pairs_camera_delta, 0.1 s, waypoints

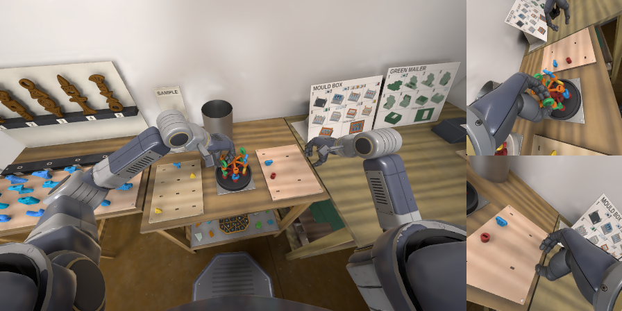R 305 14 602, 0 62 78, -18 -77 61, 33, tips 15 23 124, 24 71 125, 7 71 125, -10 40 66, -21 39 60. L -34 22 554, 0 62 79, -79 49 -38, 19, tips 15 -30 124, 24 -64 125, 7 -64 125, -10 -41 63, -21 -40 57. Base. Head -3 52. Camera 594, 0 -62 -79

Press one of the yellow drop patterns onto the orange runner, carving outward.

R: position x=+0 y=+0 z=+0 grip=-1 thumb thumb_x=+0 thumb_y=+0 thumb_z=+0 index index_x=+0 index_y=+0 index_z=+0 middle middle_x=+0 middle_y=+0 middle_z=+0 ring ring_x=+0 ring_y=+0 ring_z=+0 little little_x=+0 little_y=+0 little_z=+0 | L: position x=-9 y=-7 z=-8 rotation rx=+0.0 ry=-2.3 rz=-2.9 grip=-1 thumb thumb_x=+0 thumb_y=+0 thumb_z=+0 index index_x=+0 index_y=+0 index_z=-1 middle middle_x=+0 middle_y=+0 middle_z=+0 ring ring_x=+0 ring_y=+0 ring_z=+2 little little_x=+0 little_y=+0 little_z=+1 | base forward=+0 left=+1 turn_left=+0.0
